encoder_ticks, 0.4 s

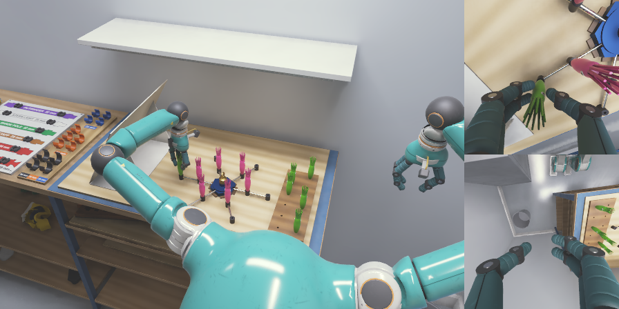R joints 167 92 -85 110 128 -114 -30, 359 -272 329, 16 1 -99, 0 100 1, 31, tips 0 -25 145, 12 24 147, -12 23 147. L joints 103 105 -69 98 -78 92 -105, 467 478 84, 1 5 -100, -55 -83 -5, 18, tips 0 15 143, 12 -18 146, -12 -21 146. Torso joints 372. Base. Camera -486 -124 975, 74 30 -60, 38 -92 0
3943,3098,1076,3299,3508,747,1705,31,0,-25,145,12,24,147,-12,23,147,3218,3244,1258,3163,1163,3098,858,18,0,15,143,12,-18,146,-12,-21,146,372,0,0,2048

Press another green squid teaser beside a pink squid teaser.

3943,3098,1076,3299,3508,747,1705,31,0,-24,146,12,24,147,-12,23,147,3239,3240,1280,3146,1168,3142,855,40,0,29,146,12,-29,147,-12,-29,147,372,0,0,2048
